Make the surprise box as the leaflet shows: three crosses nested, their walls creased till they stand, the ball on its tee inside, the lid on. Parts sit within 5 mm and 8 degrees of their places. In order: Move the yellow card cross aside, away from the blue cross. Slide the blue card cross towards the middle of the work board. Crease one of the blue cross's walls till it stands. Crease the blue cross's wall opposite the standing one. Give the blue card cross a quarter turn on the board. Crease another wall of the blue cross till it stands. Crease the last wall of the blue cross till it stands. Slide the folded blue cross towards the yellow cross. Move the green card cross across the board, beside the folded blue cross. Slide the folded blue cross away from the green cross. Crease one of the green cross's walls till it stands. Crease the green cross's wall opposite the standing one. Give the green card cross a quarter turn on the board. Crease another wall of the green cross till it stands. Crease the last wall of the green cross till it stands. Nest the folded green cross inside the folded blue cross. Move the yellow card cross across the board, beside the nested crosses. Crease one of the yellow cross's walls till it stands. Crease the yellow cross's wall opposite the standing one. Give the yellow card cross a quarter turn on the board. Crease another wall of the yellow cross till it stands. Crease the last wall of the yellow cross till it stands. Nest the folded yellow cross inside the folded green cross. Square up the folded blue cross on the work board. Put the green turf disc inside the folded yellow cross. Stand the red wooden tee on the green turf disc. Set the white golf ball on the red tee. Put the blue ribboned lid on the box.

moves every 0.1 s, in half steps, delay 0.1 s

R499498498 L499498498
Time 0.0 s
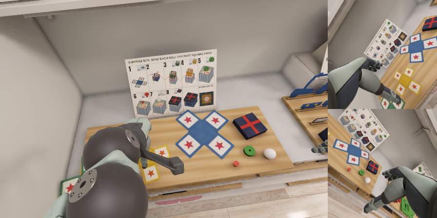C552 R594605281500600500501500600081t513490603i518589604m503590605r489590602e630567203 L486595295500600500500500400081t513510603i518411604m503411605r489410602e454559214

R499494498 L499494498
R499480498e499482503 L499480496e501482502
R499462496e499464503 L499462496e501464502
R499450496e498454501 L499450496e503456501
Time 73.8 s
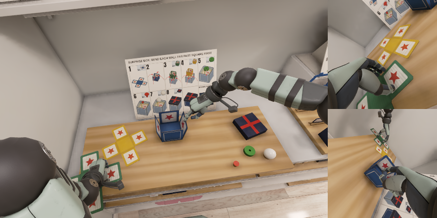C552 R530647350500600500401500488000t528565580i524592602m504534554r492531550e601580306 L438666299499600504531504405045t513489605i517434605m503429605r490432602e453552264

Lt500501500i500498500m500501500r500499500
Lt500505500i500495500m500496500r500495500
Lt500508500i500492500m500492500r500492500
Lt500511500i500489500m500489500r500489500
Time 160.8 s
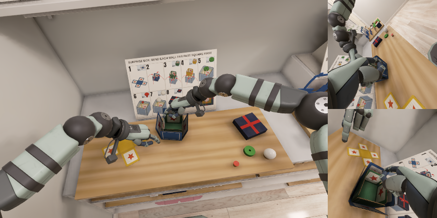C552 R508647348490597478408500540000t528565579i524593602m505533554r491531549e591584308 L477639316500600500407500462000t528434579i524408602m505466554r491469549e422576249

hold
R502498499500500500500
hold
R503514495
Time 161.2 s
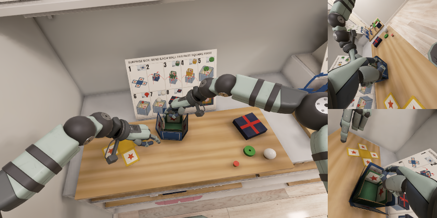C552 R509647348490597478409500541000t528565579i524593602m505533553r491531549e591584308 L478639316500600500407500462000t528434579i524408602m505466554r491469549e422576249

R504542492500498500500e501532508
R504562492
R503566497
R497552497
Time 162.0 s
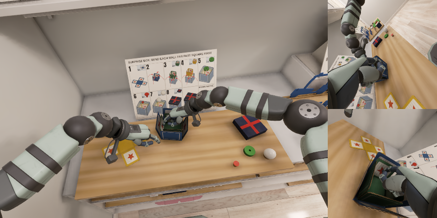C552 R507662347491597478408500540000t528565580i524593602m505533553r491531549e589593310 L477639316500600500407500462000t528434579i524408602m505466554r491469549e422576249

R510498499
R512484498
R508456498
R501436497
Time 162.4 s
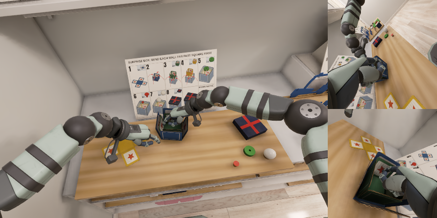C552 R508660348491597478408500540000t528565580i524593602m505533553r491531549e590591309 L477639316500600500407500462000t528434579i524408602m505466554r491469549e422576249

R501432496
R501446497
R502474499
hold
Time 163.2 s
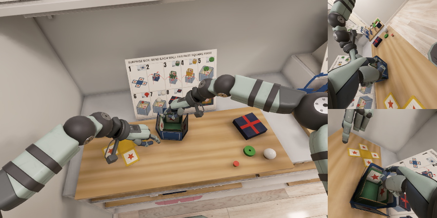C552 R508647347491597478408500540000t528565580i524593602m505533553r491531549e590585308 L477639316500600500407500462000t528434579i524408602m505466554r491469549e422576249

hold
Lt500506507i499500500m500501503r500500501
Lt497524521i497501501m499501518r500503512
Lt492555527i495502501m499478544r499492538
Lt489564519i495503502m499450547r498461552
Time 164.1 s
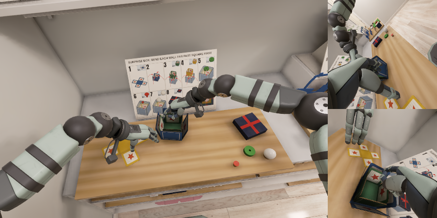C552 R508647347491597478408500540000t528565580i524593602m505533553r491531549e590585308 L477639316500600500407500462081t513508604i518411604m503417605r490415604e422576249

Lt499503499m500493500
Lr500498499
hold
L501502502500494500500t500493502i500502501m500503500r500502500
L494510515500472500500i500505501m500505500r500505500
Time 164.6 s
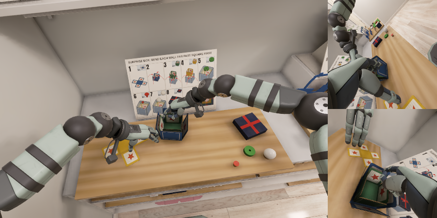C552 R508647347491597478408500540000t528565580i524593602m505533553r491531549e590585308 L477639316500600500408500462081t513511603i518411604m503410605r490410602e422577249

L489518525500450500500t500493501
L486520528502444499500i500505500m500505500r500504500
L486520528503442501500t500498500i500501500m500501500r500503500
L488520529503442501500t500490501i500506501m500503500
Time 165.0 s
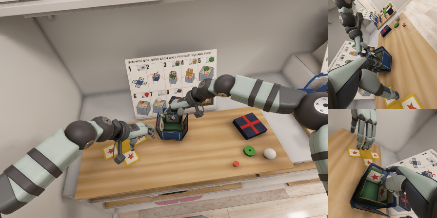C552 R508647347491597478408500540000t528565580i524593602m505533553r491531549e590585308 L475643321500600500423500436075t513503605i518416605m503415605r490415602e421578249

L488520529502442499500t500501500i500501500
L488522529500444500500t500502500
L486522528500444500500e514500531
L486522528502442499500
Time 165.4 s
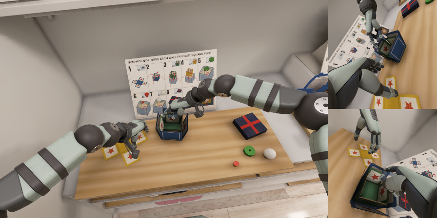C552 R508647347491597478408500540000t528565580i524593602m505533553r491531549e590585308 L471648328500600500462500408071t513502605i518419605m503418605r490417602e423578253

L488520529502442499500
L488520529501444502500
L488522529501444502500
L488524529502442499500
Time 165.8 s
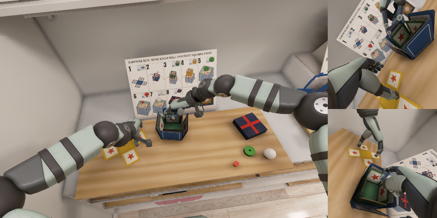C552 R508647347491597478408500540000t528565580i524593602m505533553r491531549e590585308 L468653335499600501504501400073t513503605i518419605m503418605r490417602e431575264

L488530527502444499500
R501498497 L489542525500448500500
L492544520500458500500
L497526509500478500500
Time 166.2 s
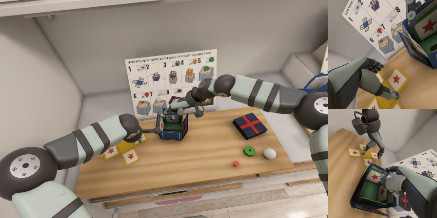C552 R508647347491597478408500540000t528565580i524593602m505533553r491531549e590585308 L464661341499600501543501410073t513503605i518419605m503418605r490417602e442577276

L500506500
hold
hold
L503516497e499520509
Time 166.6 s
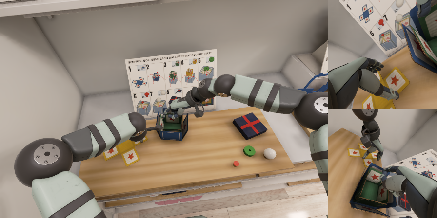C552 R508647347491597478408500540000t528565580i524593602m505533553r491531549e590584308 L464663342499600501549501413073t513503605i518419605m503418605r490417602e442577277

L504532499502500499500
L502534499
L501526497
L503518497
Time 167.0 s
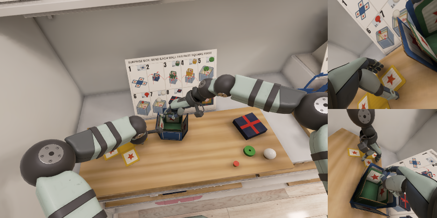C552 R508647348491597477408500540000t528565580i524593602m505533553r491531549e590585308 L464670342499600502549502413073t513503605i518419605m503418605r490417602e442582279

L503514497
hold
hold
hold
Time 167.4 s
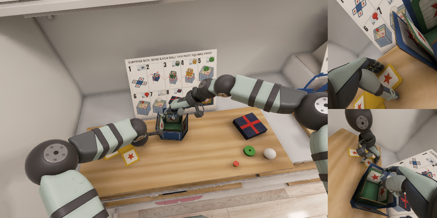C552 R508647347491597478408500540000t528565580i524593602m505533553r491531549e590584308 L464671342499600502549502413073t513503605i518419605m503418605r490417602e442583279

Lt500497500i500504500m500504500r500503500
L501506497498500501500t500494500i500507500m500507500r500507500
Lt500490500i500510500m500510500r500510500
Lt500487500i500511500m501513500r500511500
Lt500486500i500511500r500511500
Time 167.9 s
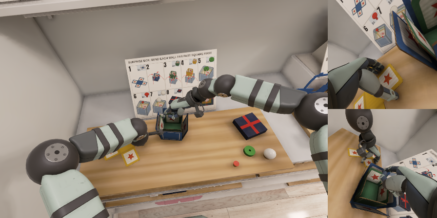C552 R508647347491597478408500540000t528565580i524593602m505533553r491531549e590585308 L464671342499600502549502413066t512502604i518427605m503421605r490425602e443583280

L501504496t501486500i500505500m500512500r500505500
Lt501495500i500505500m500505500r500505500
Lt501501500m500505500
L501506496t501496500i500502500m500501500r500504500
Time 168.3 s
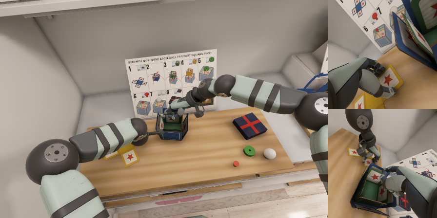C552 R508647347491597478408500540000t528565580i524593602m505533553r491531549e590585308 L464671342499600502549502413050t512494604i518433605m503431605r490433602e443583280

L501498497t501490500i500504500m500502500r500501500
L503496495t501484499i499507499m500503499
L501488496t501485499m500504499r500502500
L501478496
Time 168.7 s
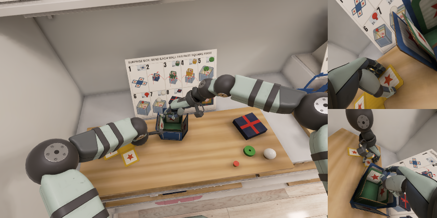C552 R508647347491597478408500540000t528565580i524593602m505533553r491531549e590585308 L464671342499600501548501413049t512493604i518433606m503430605r490435602e442582279

L501468497i500508499
L501462497
L502468499
L501484497
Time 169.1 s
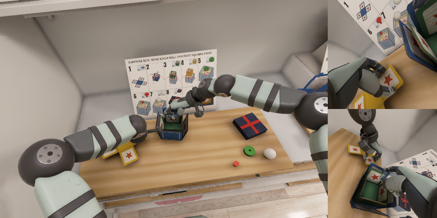C552 R508647347491597478408500540000t528565580i524593602m505533553r491531549e590584308 L464665342499600501549502413049t512493604i518433605m503430605r490437602e442579278

L501496497
hold
hold
hold
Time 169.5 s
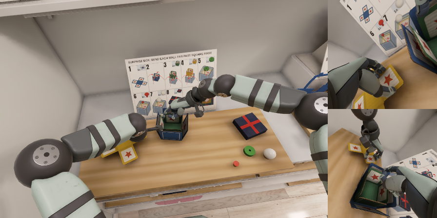C552 R508647347491597478408500540000t528565580i524593602m505533553r491531549e590584308 L464664342499600501549501413049t512493604i518433605m503430605r490437602e442578277

hold
L504498499
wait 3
R536478488504496499500 L516454491500508500500
R570460477508492498500 L532412481500518500500
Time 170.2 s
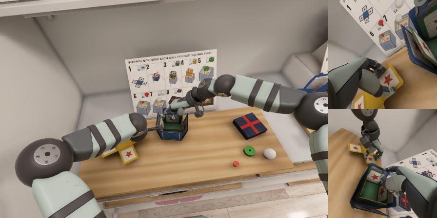C552 R508647347491597478408500540000t528565580i524593602m505533553r491531549e590584308 L465664342499600501549501413049t512493604i518433605m503430605r490437602e442578277

R599464468510490499500 L548398472500528500500
R610482464510488499500 L554410466500536500500e488464462
R611492466510486497500 L562442463500544500500e484482470
R608494469509486495500 L568474463500552500500e482496478
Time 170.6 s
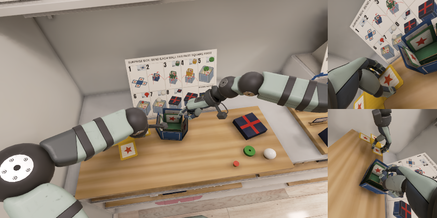C552 R530641341494599485405499532000t528565580i524593602m505533553r491531549e615577301 L475643336500600502527502404049t512493604i518433605m503430605r490437602e439567267

R608496469510488497500 L570492463500556500500e485504486
R609494467510488497500 L569496459500556500500e487508492
R610494464510488497500 L572498456500554500500
R610494464510488497500e578510441 L572498458499554498500
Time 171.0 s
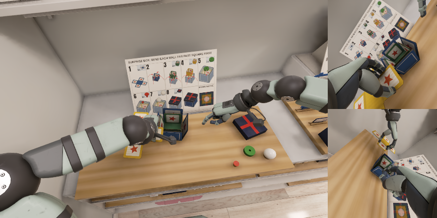C552 R551640336497600491403499524000t528565580i524593602m505533553r491531549e630576293 L488641329500600502490501400049t512493604i518433605m503430605r490437602e437568265

R608494465509488495500e571516439 L571498460499554498500
R599494468509488495500 L569500459500556500500
R561496480505492496500 L569500459500556500500
L571500458499554498500
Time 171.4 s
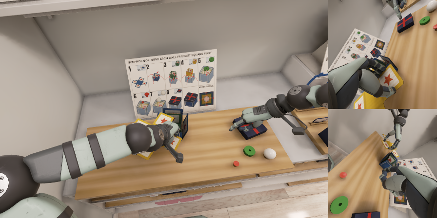C552 R576639328499600500401499514000t528565580i524593602m505533553r491531549e648580277 L506641319500600501446501416049t512493604i518433605m503430605r490437602e437569266

L569500459499554498500
L567500459500556500500
R499498498 L569498459500556500500
L572500458499554498500
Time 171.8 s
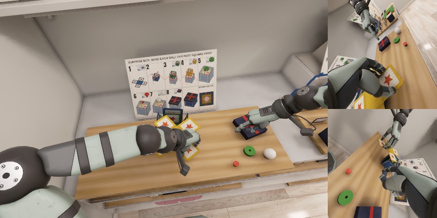C552 R577639329500600500401500514000t528565580i524593602m505533553r491531549e647579278 L522642311500600501416501445049t512493604i518433605m503430605r490437602e442569271

L569512459499552498500e539516542
L564530463499550498500
L542564474499534498500
L519594487500516500500
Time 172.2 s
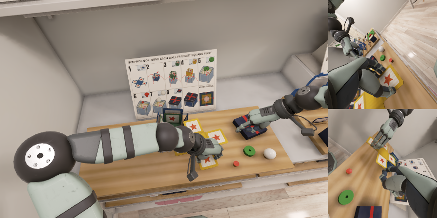C552 R577639328500600500401500514000t528565580i524593602m505533553r491531549e648579278 L535645304501600500403501477049t512493604i518433605m503430605r490437602e449571278

L504606494
L499600496e509572533
L497570497e502556520
L497536497e503528510
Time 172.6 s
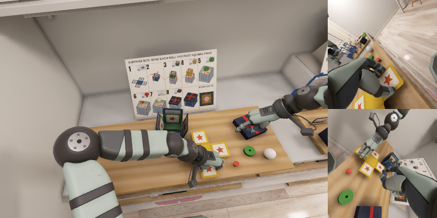C552 R577639329500600500401500514000t528565580i524593602m505533553r491531549e648579278 L538668302501600500401501484049t512493604i518433605m503430605r490437602e454586288

R499498496 L499514498
L499508498
hold
hold
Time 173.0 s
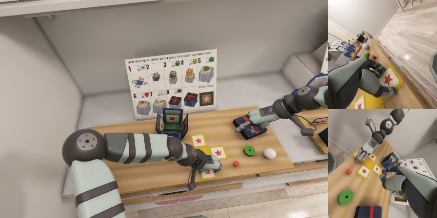C552 R577639328500600500401500514000t528565580i524593602m505533553r491531549e648579278 L538672302501600500401501484049t512493604i518433605m503430605r490437602e454588288

hold
hold
hold
R497498499
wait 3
L497500497501502497500t501488500i500506500m500503500r500499500
L495498497t500497501i500497501m500497501r500491501
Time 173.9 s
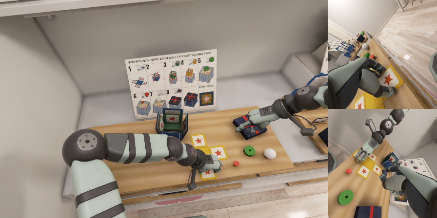C552 R577639328500600500401500514000t528565580i524593602m505533553r491531549e647579278 L538672302501600500401501485049t513493604i518433606m503430605r490437602e454588288

Lt500507500i500488500m500490500r500485500
Lt500511500i500486500m500489500r500482500
Lt500513499i500488499m500491499r500488499
Lt500511499
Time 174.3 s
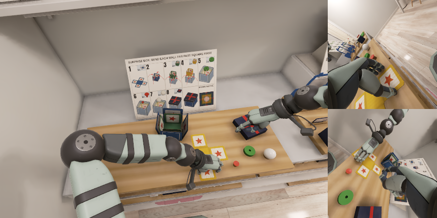C552 R577639328500600500401500514000t528565580i524593602m505533553r491531549e647579278 L537671302502600501401502485068t513501605i518420606m503420605r490420603e453588288

Lt500506499
R497498497 L499498498t500501500
L497498499t500498500
hold
Lt500498500
hold
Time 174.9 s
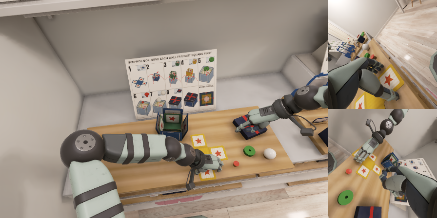C552 R577639328500600500401500514000t528565580i524593602m505533553r491531549e647579278 L537671302502600501401502485073t513503604i518418605m503418605r490418602e453588288

hold
L499486496
L499470496
L499454498
L499446498
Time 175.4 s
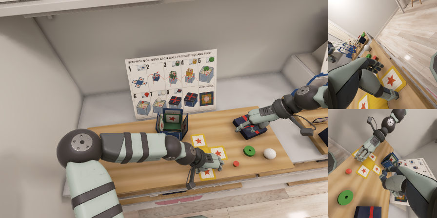C552 R577639328500600500401500514000t528565580i524593602m505533553r491531549e647579278 L537667302502600501401502485072t513503604i518418605m503418605r490418602e453586287

L499462498
hold
L497498499
hold
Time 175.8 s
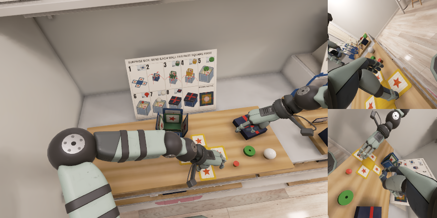C552 R577639328500600500401500514000t528565580i524593602m505533553r491531549e647579278 L537661302502600501401502485072t513503604i518418605m503418605r490418602e452580285

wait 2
Lt504498501i500498499m500499500
Lt527482500i501489496m500492500r499497500
Lt546458490i502477490m500479498r499488498
Lt545437473i504469483m500461487r497471489
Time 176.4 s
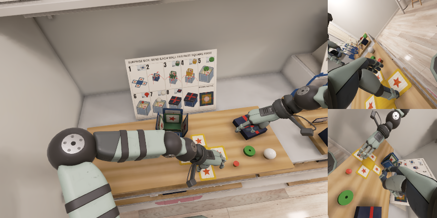C552 R577639328500600500401500514000t528565580i524593602m505533553r491531549e647579278 L537661302502600501401502485072t519500605i518416604m503417605r490418602e452580285

Lt517429461i503474482m500465485r496467483
Lt491443465i502483486m500474484r497476486
Lm500489491r498487489
Lt488487493i501498498m500497497
